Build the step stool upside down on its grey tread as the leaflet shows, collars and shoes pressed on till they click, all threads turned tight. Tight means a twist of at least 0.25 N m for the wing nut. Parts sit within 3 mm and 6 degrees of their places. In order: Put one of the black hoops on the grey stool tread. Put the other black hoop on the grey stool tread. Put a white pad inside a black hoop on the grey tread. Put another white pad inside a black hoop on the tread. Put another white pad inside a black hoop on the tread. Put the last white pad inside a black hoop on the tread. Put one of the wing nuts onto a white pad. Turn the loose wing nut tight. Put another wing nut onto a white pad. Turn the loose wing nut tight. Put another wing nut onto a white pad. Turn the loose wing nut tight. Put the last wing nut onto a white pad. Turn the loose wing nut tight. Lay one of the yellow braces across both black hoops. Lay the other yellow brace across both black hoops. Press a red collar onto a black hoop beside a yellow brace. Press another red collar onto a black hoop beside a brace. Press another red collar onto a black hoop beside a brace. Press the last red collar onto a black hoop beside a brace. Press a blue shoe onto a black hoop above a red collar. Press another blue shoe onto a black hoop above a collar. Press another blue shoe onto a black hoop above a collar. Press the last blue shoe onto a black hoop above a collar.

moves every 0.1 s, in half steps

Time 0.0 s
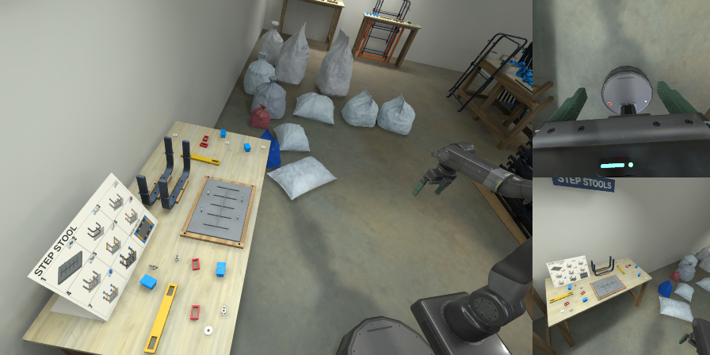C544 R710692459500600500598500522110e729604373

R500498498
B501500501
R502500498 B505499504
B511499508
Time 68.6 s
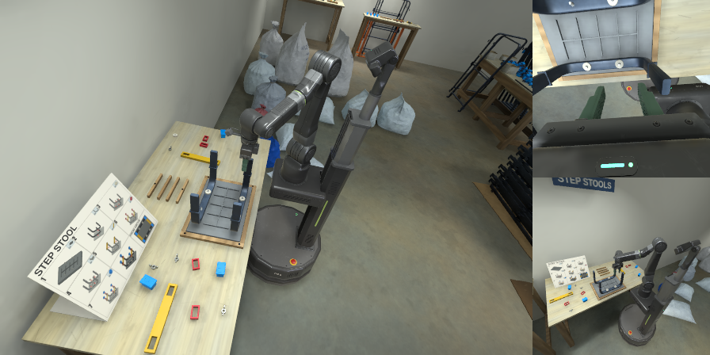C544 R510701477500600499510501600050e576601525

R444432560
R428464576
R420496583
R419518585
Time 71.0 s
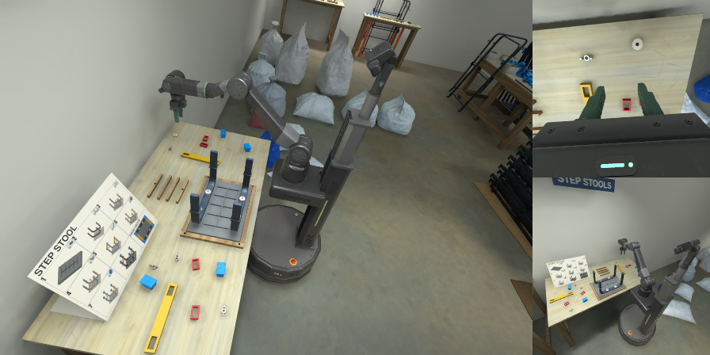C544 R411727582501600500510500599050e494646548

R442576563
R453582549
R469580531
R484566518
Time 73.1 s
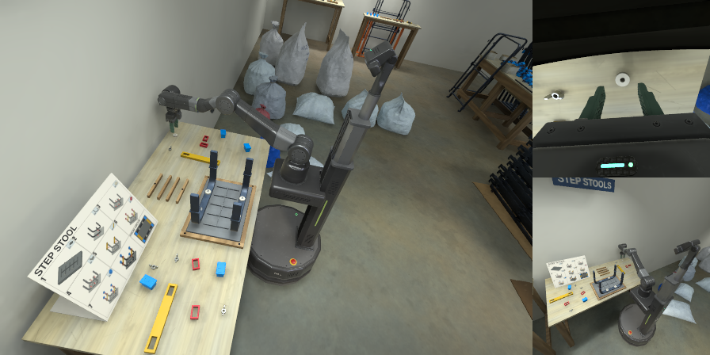C544 R400756595500600500510500599050e481674556

R502550502
R504544500
R502530500
R502512500
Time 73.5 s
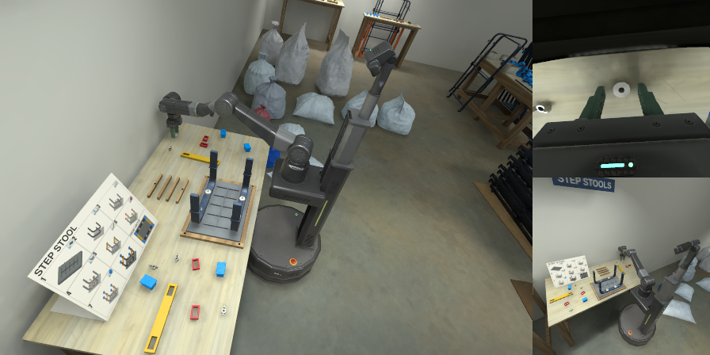C544 R400765595500600500510500599050e479678557

hold
R502498498
hold
R502498498500500500460
R502498500500500500460
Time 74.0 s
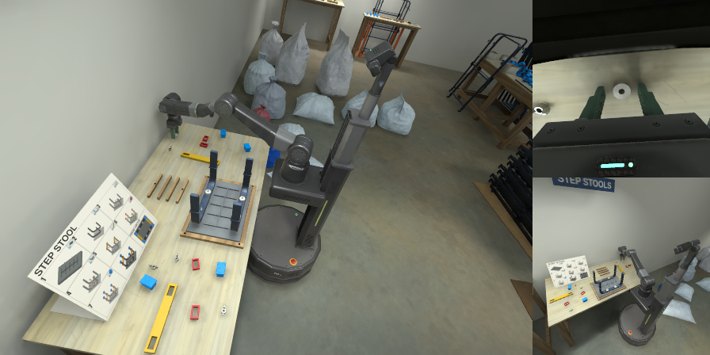C544 R400766595500600500510500599050e479678557

R502498500500500500460
hold
R502498498500500500469
hold
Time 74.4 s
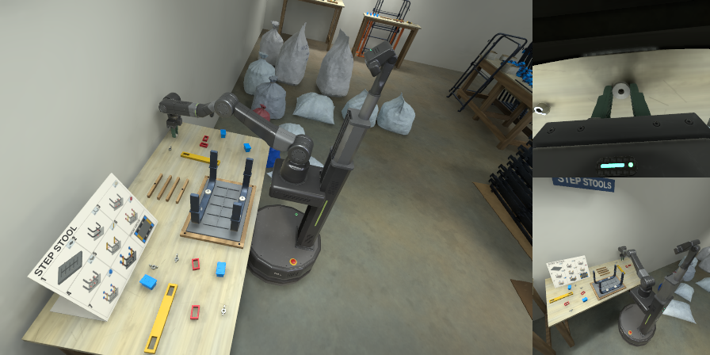C544 R400766595500600500510500599027e479678557

R502494498
R502474498
R505450493
R519432468
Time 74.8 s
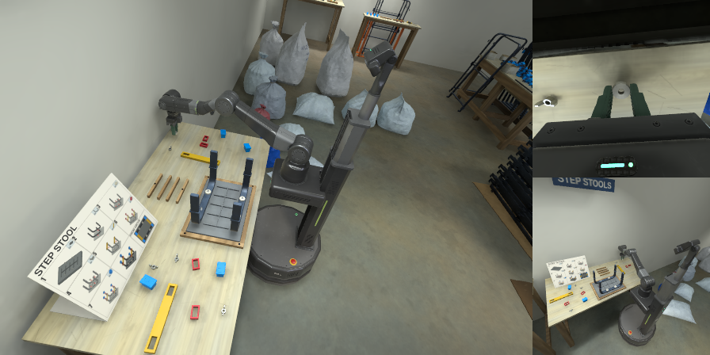C544 R400759594500600500510500599027e480675556

R531424436
R541432413
R548448402
R551460398
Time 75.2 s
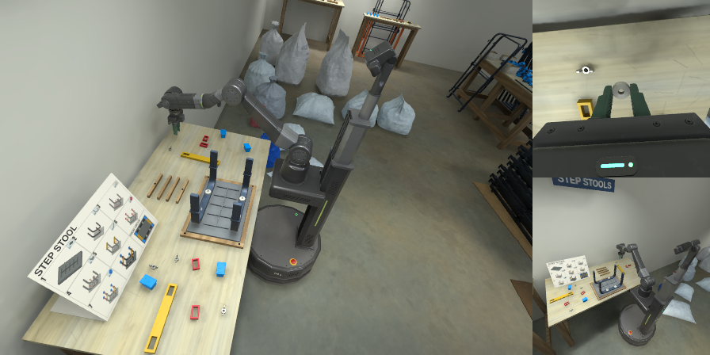C544 R408747578500600500510500599027e488653546

R551464396
R551470394
R553474394
R553476394
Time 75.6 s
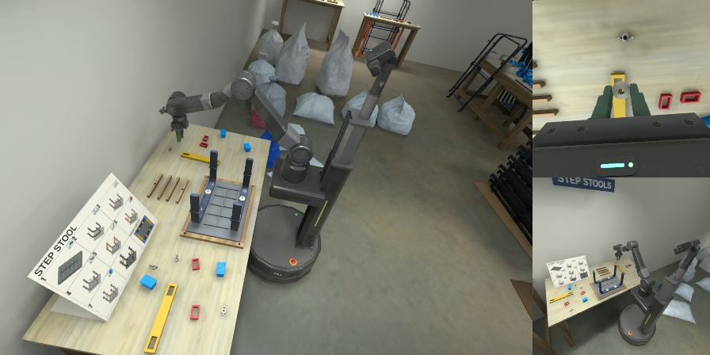C544 R420740552500600500510500599027e498638534

R553476394
R553478392500500500500
R553480392
R553482394
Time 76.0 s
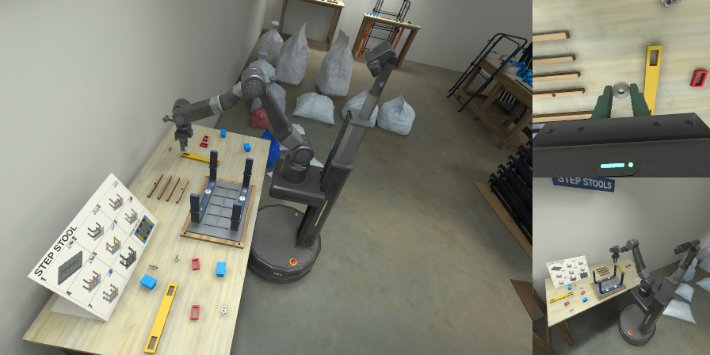C544 R432736528500600501510499599027e508628522

R553482394
R553484394
R553484394
R553484394
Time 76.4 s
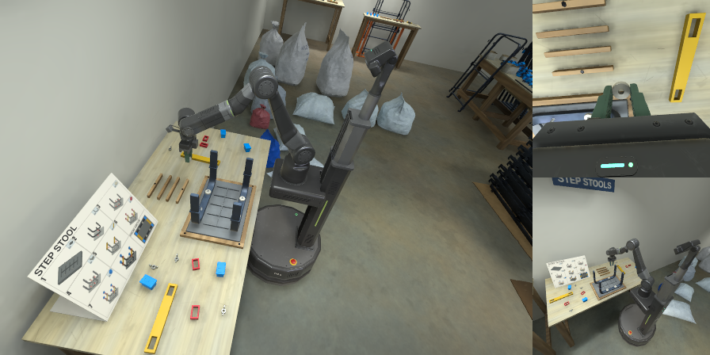C544 R443732504500600501510499599027e518622512

R553486394
R553490394
R553490394
R553492394
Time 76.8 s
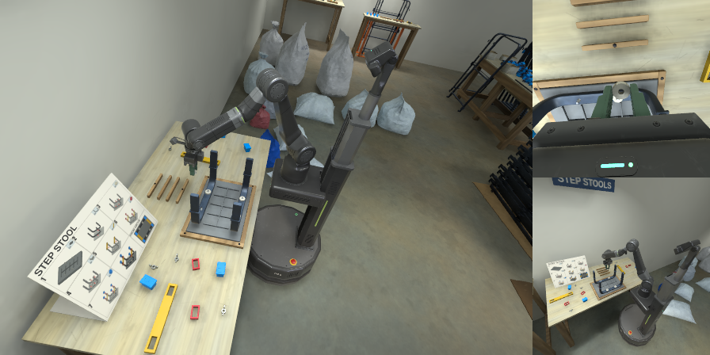C544 R454730481500600501510499599027e526619503

R553498394
R553504394
R551512398
R545526413
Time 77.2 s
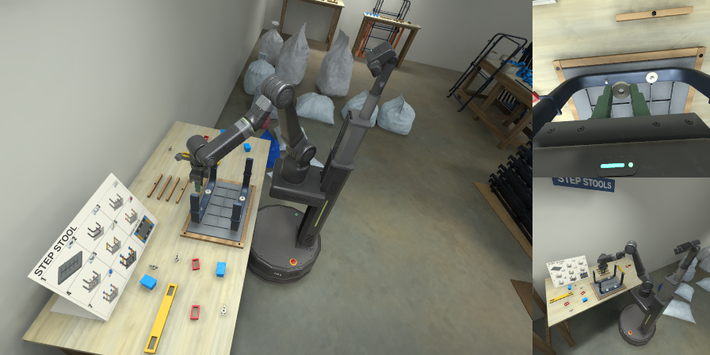C544 R464732460500600501510499599027e532619492

R535536432
R520538462
R509532487
R504518500
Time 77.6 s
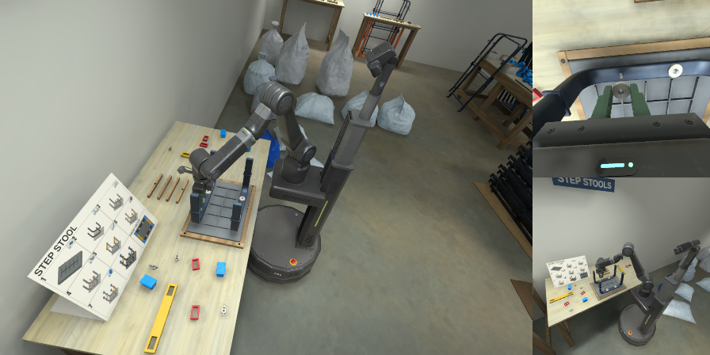C544 R468740450500600500510500599027e531623486

hold
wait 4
R500498504
hold
hold
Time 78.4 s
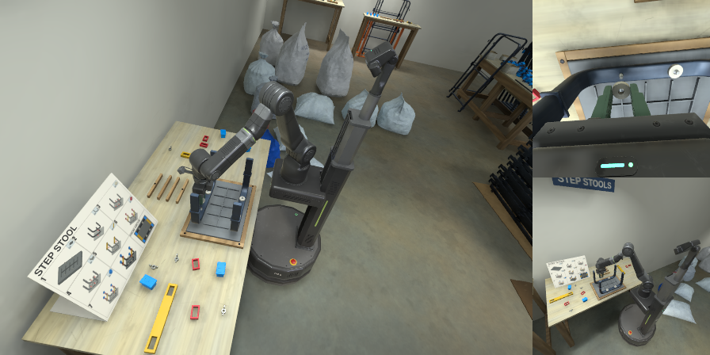C544 R468740451500600500510500599027e531623486

hold
R500516502
R500534502
R500542502
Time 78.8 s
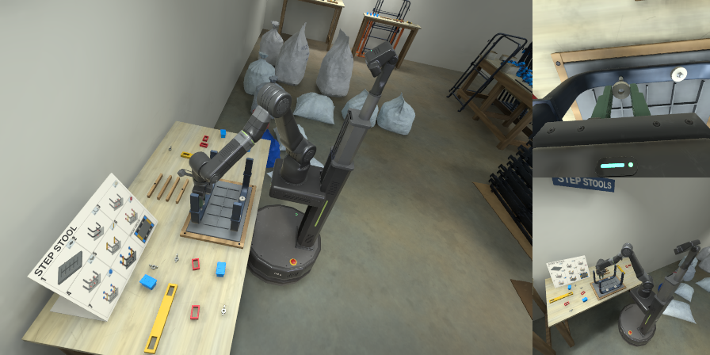C544 R468745451500600500510500599027e529625484

R500538502
R502532502
R502522502
R502518502
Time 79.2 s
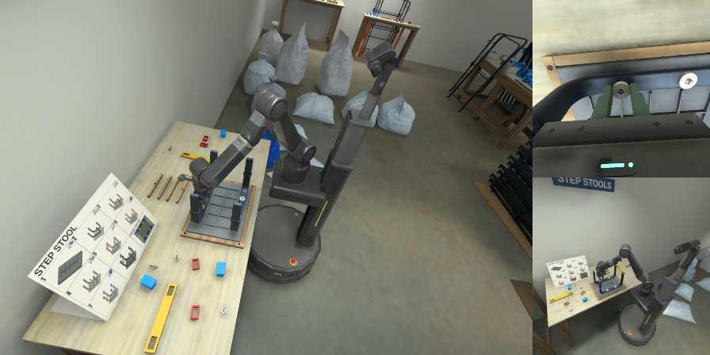C544 R468751451500600500510500599027e526628482

R502516502
R502514502
R502512502
hold
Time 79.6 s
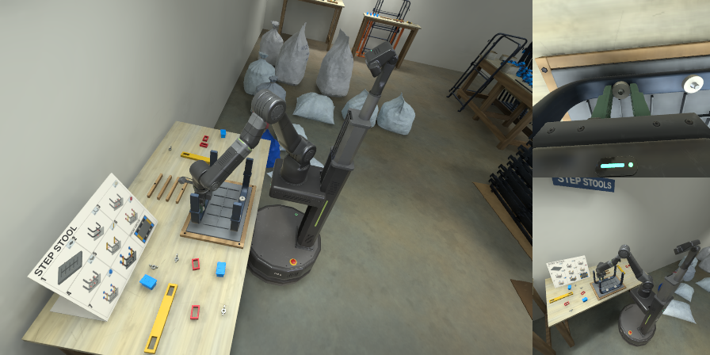C544 R468755451500600500510500599027e525629480

hold
hold
R500498502500500500515
hold
hold
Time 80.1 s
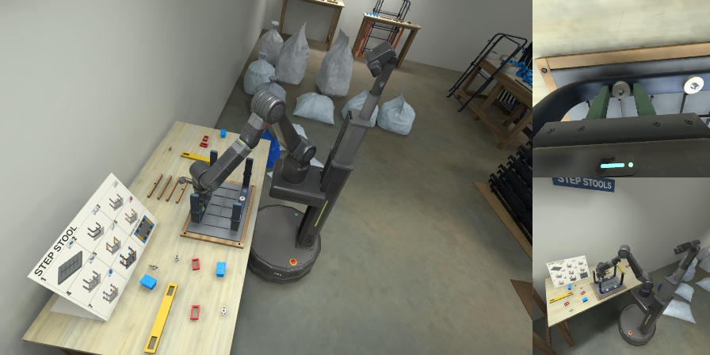C544 R468755451500600500510500599042e525630480

hold
R502486502
R502464500500498500500
R502432500500494500500
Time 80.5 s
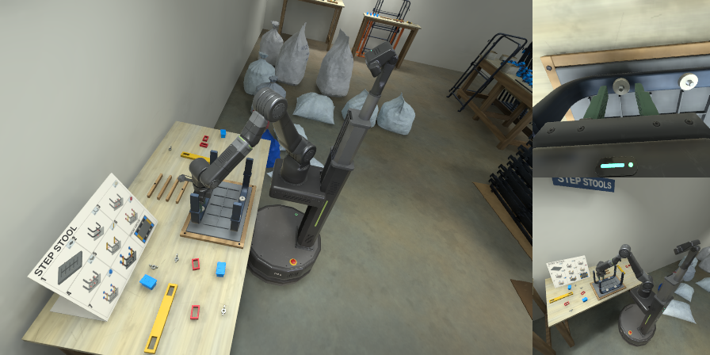C544 R468752451500600500510500600042e526628481

R502402502500488500500
R502386502500482500500
R502380502500478500500
R502380500500474500500
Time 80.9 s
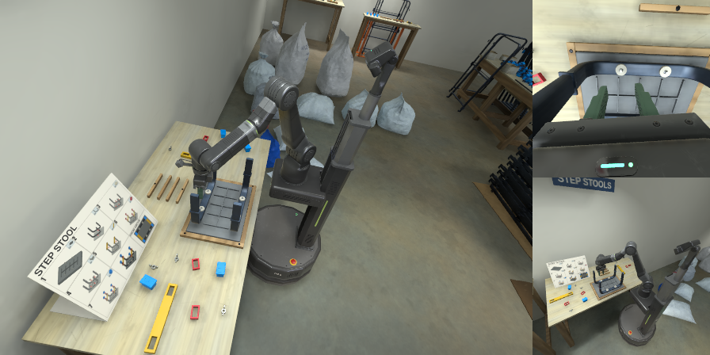C544 R468729451500600500497500600042e535619489

R500380496500472500500
R499382488500470500500
R498384478500466500500
R491404455500458500500
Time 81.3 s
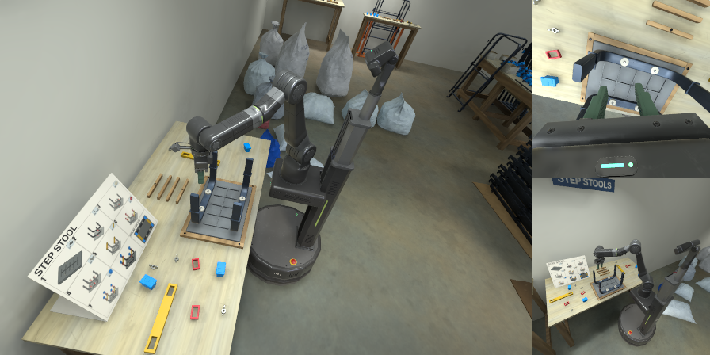C544 R467700447500600500470500595042e542614495

R484436425500446500500
R479478402500434500500
R478514392500428500500
R478540394500428500500
